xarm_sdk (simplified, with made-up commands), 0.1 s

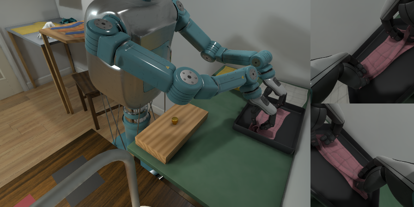R 616 51 25, 1 0 -100, 100 -9 1, 15, tips 15 32 124, 21 61 125, 4 62 125. L 641 212 24, 2 0 -100, -98 19 -2, 14, tips 15 -32 125, 21 -61 125, 4 -61 125. Base. Camera 554 -647 552, -43 67 -60, 84 54 -1
right.set_servo_cartesian([616.3, 51.4, 25.2, 179.2, 0.2, 84.6])
right.set_gripper_position(131)
right.move_thumb(15.4, 31.7, 124.1)
right.move_index(20.7, 61.2, 125.0)
right.move_middle(4.0, 61.8, 125.2)
left.set_servo_cartesian([640.6, 211.6, 24.5, -178.8, 0.0, -101.1])
left.set_gripper_position(122)
left.move_thumb(15.0, -32.3, 124.6)
left.move_index(21.1, -61.4, 125.4)
left.move_middle(3.8, -60.8, 125.1)
base.move(0.0, 0.0, 0.0)

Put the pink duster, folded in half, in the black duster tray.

right.set_servo_cartesian([615.3, 51.7, 21.2, 179.2, 0.2, 84.7])
right.move_thumb(15.3, 31.7, 124.1)
right.move_index(20.6, 61.2, 125.2)
right.move_middle(4.0, 61.3, 125.3)
left.set_servo_cartesian([640.6, 211.5, 20.4, -178.9, 0.0, -101.2])
left.set_gripper_position(126)
left.move_thumb(15.4, -31.8, 124.1)
left.move_index(21.1, -61.3, 125.8)
left.move_middle(3.7, -61.0, 125.2)
base.move(0.1, 0.0, 0.0)
